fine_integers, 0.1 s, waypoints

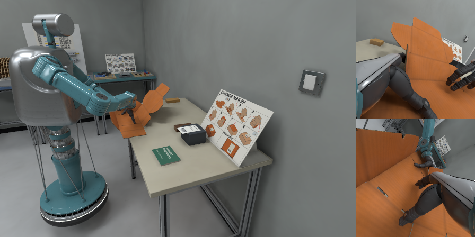R 475 -70 808, 20 4 -98, -3 100 4, 96, tips 15 -11 123, 21 103 125, 4 105 125. L 506 89 796, 16 -90 -40, -98 -9 -18, 96, tips 18 37 106, 21 -130 107, 4 -130 108. Base. Camera 309 -1383 1366, 33 86 -40, 93 -36 1
47532,-6969,80810,-340,29348,627,9600,1549,-1113,12338,2126,10348,12499,400,10500,12549,50634,8900,79647,15451,-15857,11984,9600,1824,3699,10574,2119,-12987,10674,388,-13023,10796,0,0,0

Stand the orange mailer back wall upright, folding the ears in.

47523,-6942,82112,-358,29244,455,8631,1546,-258,12423,2113,9350,12565,399,9581,12551,50612,8787,79322,15498,-15975,12122,9600,755,3508,10663,2138,-12954,10662,393,-13029,10789,-22,0,0
